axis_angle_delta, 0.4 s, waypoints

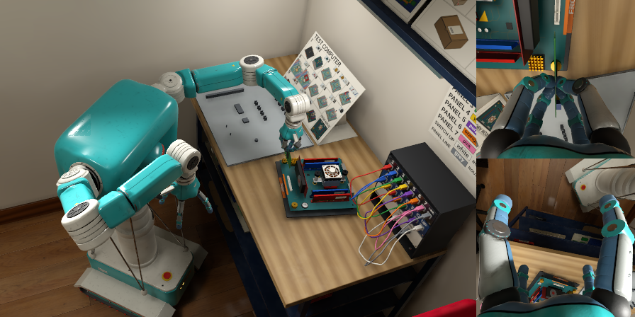R 367 -176 242, 0 -1 -100, -24 97 -1, 126, tips 0 -73 123, 72 0 123, 0 72 123, -72 0 123. L 535 301 123, 0 0 -100, -23 -97 0, 0, tips 0 6 123, 7 0 122, 0 -7 122, -6 0 123. Base. Camera 781 -870 1326, -24 63 -73, 91 41 5

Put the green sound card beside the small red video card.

right position: 0.0 0.0 0.0; ring: 0.0 0.0 0.0
left position: 4.5 -7.9 -0.8; rotation: -0.08 -0.05 -1.00 2.3; thumb: -0.1 -1.9 -1.4; index: -2.3 0.2 -1.6; middle: -0.2 2.3 -1.6; ring: 2.3 0.2 -1.6
base: 0.0 0.0 0.0
